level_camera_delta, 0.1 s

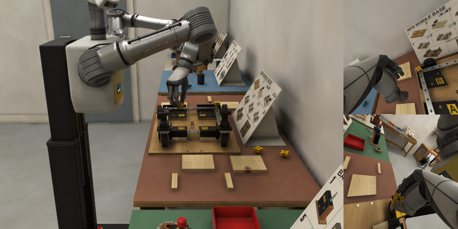R 21 465 1507, 0 100 -1, -63 0 -78, 23, tips 15 28 134, 25 67 136, 7 69 135, -11 46 60. L 88 432 1988, 4 100 0, -95 4 -30, 46, tips 14 -20 134, 26 -82 136, 6 -82 135, -11 -43 71. Base. Camera 1508, -1 33 95, 100 2 0

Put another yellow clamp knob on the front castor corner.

R465503545500524501486t500521494i498488496m499492497r500499501 L500500500500500500501t500500500i500500500r500500499 B500500500
